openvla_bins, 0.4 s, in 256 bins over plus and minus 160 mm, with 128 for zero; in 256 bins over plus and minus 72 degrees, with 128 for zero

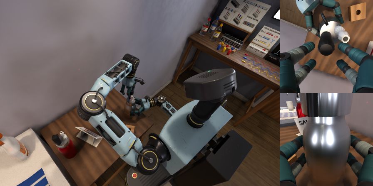R -65 102 1018, -95 21 -21, -30 -77 57, 66, tips 18 -41 131, 19 42 131, -19 42 131, -19 -41 131. L -69 -13 911, -11 63 77, -36 70 -62, 39, tips 18 28 132, 19 -28 131, -19 -27 131, -19 28 131. Base. Camera 951, 11 -62 -77

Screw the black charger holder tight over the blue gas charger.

128 128 128 128 128 128 118 128 128 128 128 128 128 128 128 128 128 128 128 128 128 128 128 128 128 79 128 123 128 128 133 128 128 133 128 128 122 128 128 128 128
